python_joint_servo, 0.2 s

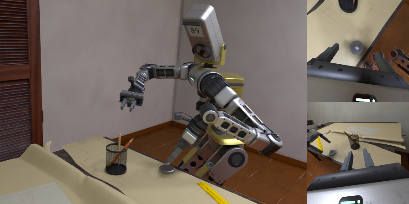R joints 83 30 -97 110 -131 9 28, 429 118 177, 24 94 -26, 97 -22 9, 30. L joints -48 31 64 142 -101 86 -21, 239 391 82, 51 -18 -84, -34 -94 0, 110. Torso joints 303. Camera 431 1474 562, -9 -96 -25, -100 7 7
right.servo_j([1.449, 0.528, -1.687, 1.922, -2.293, 0.157, 0.485])
right.gripper.move(0.030)
left.servo_j([-0.837, 0.547, 1.124, 2.478, -1.759, 1.503, -0.375])
left.gripper.move(0.110)
torso.move(0.303)

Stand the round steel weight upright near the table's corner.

left.servo_j([-0.827, 0.539, 1.034, 2.462, -1.832, 1.456, -0.383])
left.gripper.move(0.070)
